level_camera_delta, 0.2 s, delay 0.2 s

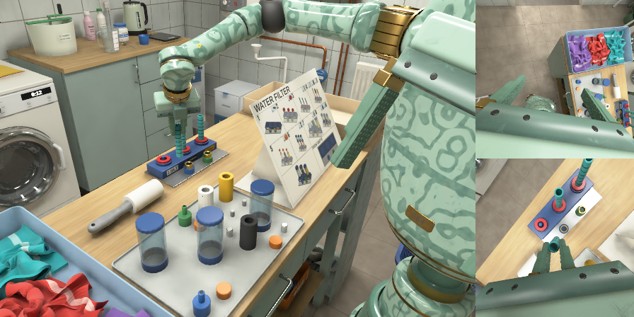R -152 429 874, -8 95 30, 95 -2 32, 18. L 129 155 210, -41 91 -11, -52 -13 85, 110. Base. Camera 598, 1 51 86, 100 -3 0

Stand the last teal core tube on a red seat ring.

R441510547501500501494 L500500500 B500500500
